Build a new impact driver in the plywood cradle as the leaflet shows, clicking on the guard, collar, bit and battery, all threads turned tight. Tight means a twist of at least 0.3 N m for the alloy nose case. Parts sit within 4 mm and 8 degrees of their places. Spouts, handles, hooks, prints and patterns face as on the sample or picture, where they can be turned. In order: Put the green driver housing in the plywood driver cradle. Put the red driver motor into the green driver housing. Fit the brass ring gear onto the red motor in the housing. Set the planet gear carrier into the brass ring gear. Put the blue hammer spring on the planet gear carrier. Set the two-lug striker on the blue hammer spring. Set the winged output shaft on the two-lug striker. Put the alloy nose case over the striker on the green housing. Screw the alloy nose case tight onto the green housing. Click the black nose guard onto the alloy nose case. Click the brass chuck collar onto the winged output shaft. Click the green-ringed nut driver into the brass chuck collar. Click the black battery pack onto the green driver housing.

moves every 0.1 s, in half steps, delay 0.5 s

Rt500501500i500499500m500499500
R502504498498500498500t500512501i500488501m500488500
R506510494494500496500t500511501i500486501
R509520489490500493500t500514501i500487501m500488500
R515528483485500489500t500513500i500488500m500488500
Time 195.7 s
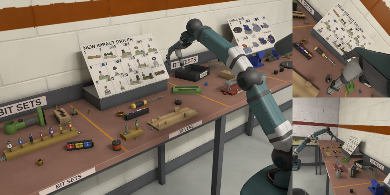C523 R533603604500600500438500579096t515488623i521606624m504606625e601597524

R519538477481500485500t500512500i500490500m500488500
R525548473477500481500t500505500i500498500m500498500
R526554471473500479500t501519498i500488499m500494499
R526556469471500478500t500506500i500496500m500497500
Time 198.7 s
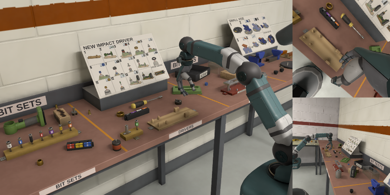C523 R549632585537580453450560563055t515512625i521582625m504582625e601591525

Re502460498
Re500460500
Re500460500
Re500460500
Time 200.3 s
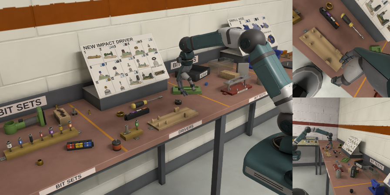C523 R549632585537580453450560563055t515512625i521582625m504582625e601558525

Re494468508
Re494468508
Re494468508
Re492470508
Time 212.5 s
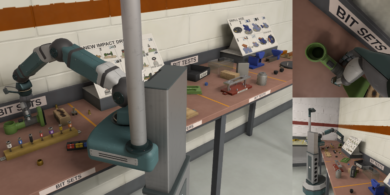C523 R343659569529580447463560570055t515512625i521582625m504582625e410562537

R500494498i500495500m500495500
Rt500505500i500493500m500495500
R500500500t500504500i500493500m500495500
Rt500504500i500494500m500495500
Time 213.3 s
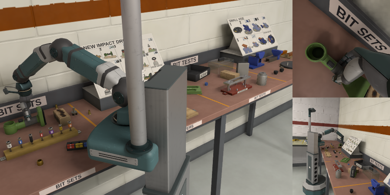C523 R343659569528580447463560570040t515518625i521573626m504575625e411562537

Rm500494500
Rt501512498i500492498m500498499
Rt501522495i500486496m500496497
R500500500t502530491i499482494m500493496
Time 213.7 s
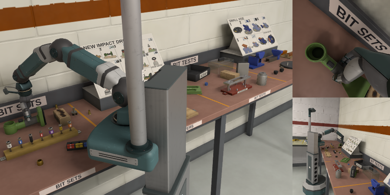C523 R343659569528580447463560570034t515520625i521569626m504569625e410562537

R500500502t502528492
Ri499482494m500491497
hold
hold
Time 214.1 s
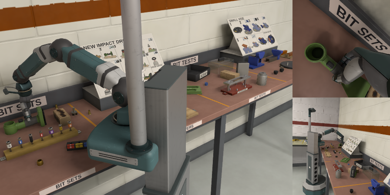C523 R343659569528580447463560570032t515519625i521567625m504566626e410562537

R500498500
R500494500
R500488500
R500482500
R500470500
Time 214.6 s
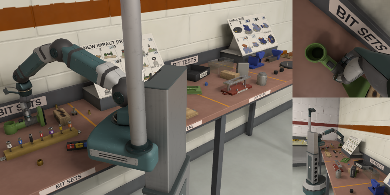C523 R343659569528580447463560570030t515521624i521567625m504566625e410562537

R500458500
R500444500
R500434500
R500424500
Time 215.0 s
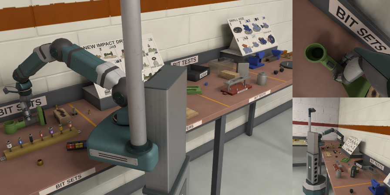C523 R343658570528580447463560570030t515521624i521567625m504566625e411561537

R500422500
R500432500
R500444500
R500458500
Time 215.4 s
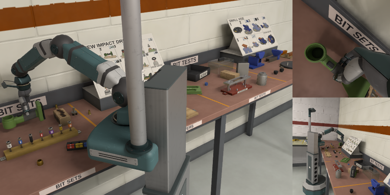C523 R343649569528580447463560570030t515521624i521567625m504566625e412557536

R500468500
R502484500
hold
R500500500
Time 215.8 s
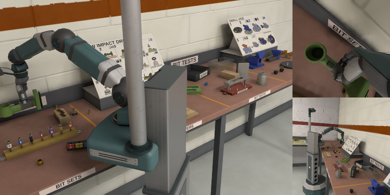C523 R342633569528580447462560571030t515521624i521567625m504566625e415551534

hold
hold
B494500500
B484500501
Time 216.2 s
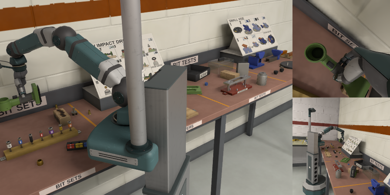C523 R343627569528580447462560571030t515521624i521567625m504566625e416549533

B473500501
B463500501
B454500501
B447500502
B441500503
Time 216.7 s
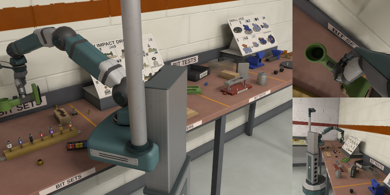C523 R343627569529580447463561570030t515521624i521567625m504566625e417549533

B437500504
B435500504
B434500504
B436500504
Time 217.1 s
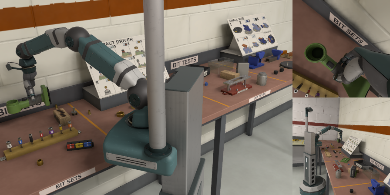C523 R359627561529580447462560570030t515521624i521567625m504566625e431549527

B439500504
B444500503
B452500503
B460500503
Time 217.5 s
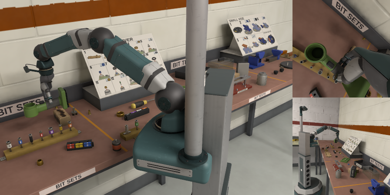C523 R385627549529580447461560570030t515521624i521567625m504566625e456549516

B470500502
B480500501
B491500500
hold
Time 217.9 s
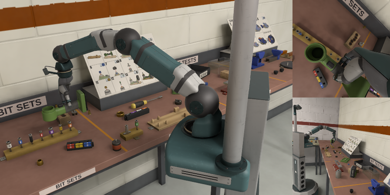C523 R406627539530580448461560569030t515521624i521567625m504566625e481549506

hold
hold
hold
hold
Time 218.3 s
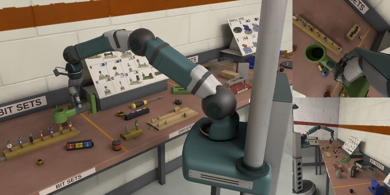C523 R420627533530580448460560569030t515521624i521567625m504566625e494549500

hold
R512500505
R529500510500498500500
R545498518500496500500
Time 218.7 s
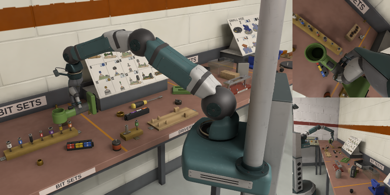C523 R419627534530580448460560569030t515521624i521567625m504566625e494549500

R557500523500494500500
R574500528500494500500
R586500533500494500500
R592500535500494500500
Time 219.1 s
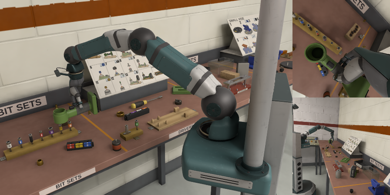C523 R421627534530580448460560569030t515521624i521567625m504566625e495548500

R592502535500494500500
R592502535500494500500
R592502535
R592502535500496500500
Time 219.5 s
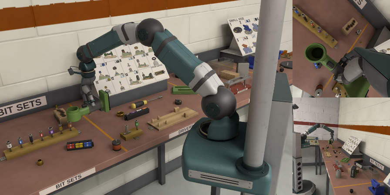C523 R435628540532580449457560567030t515521624i521567625m504566625e502541501

R592502537
R592502535
R592502535498498498500
R592502535
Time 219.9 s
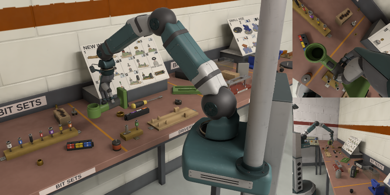C523 R456628548534580451454560566030t515521624i521567625m504566625e513532503

R592502537
R594502535
R592502535500500500500
R592502537
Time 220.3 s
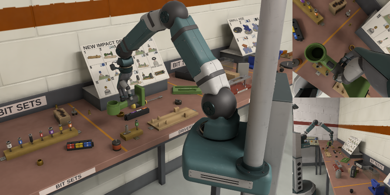C523 R476629556535580451453560565030t515521624i521567625m504566625e523527504

R592504535
R592504535500502500500
R588510535
R574530528
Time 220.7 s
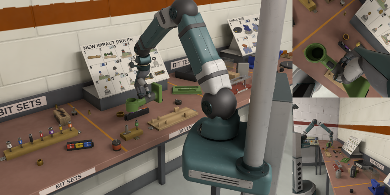C523 R497630564535580451453560565030t515521624i521567625m504566625e531525507

R555550521
R531556512
R512550505
R502536502
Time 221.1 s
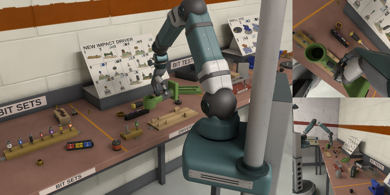C523 R517631572535580451454560565030t515521624i521567625m504566625e540525510

R500522500
hold
Rt504527493i499481494m501491497
hold
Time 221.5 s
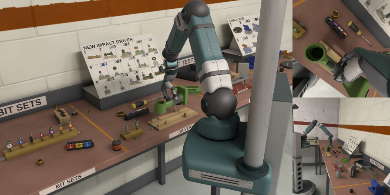C523 R528642576535580450454561565030t515521624i521567625m504566625e543528516

R500500500
hold
R498506502
R496512504
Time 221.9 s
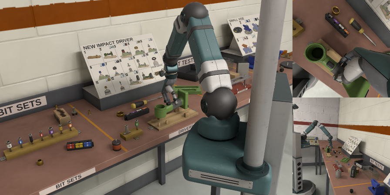C523 R528646576535580451454560565030t515521624i521567625m504566625e543530519

R494516504498500500500
R496514504
R498512504
R500514502500500500500
